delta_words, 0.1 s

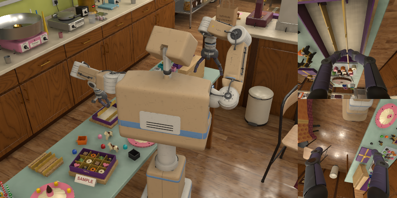R 311 855 1622, 0 100 0, -95 0 30, 126, tips 0 -74 146, 0 74 147. L -322 1223 1850, 21 95 23, -84 6 54, 0, tips 0 7 145, 0 -7 146. Base. Camera 1298, -1 54 84, 100 3 0

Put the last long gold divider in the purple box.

R right 0 tipaway 0 L left 1 tipaway 0 open 1t500491496i500514493 B500500500
